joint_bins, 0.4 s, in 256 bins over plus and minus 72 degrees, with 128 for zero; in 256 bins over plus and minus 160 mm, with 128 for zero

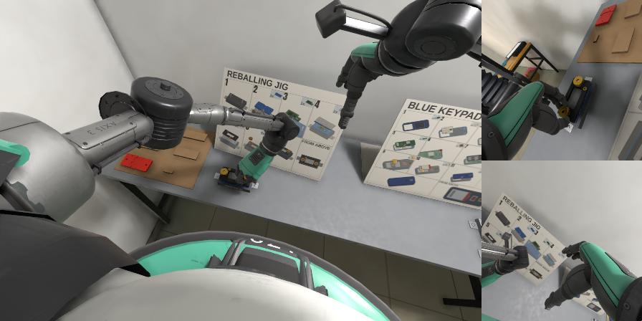R joints 76 48 -68 128 -127 95 -108, 419 -101 391, 0 0 -100, 100 0 0, 96, tips 15 -12 123, 21 106 124, 4 106 125, -13 107 122, -28 104 102. L joints 66 4 -108 54 90 -97 -164, 382 75 58, 0 3 -100, 78 -62 -1, 21, tips 13 -29 124, 24 -65 125, 7 -65 126, -11 -43 56, -22 -42 51. Torso joints 440. Base. Camera 67 17 665, 51 13 -85, 25 -97 0

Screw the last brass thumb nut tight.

128 128 128 128 128 128 128 255 128 128 128 128 128 128 128 128 128 128 128 128 128 128 128 122 145 146 130 150 145 182 87 128 134 128 128 125 128 128 122 128 128 129 132 128 130 130 128 128 128 128
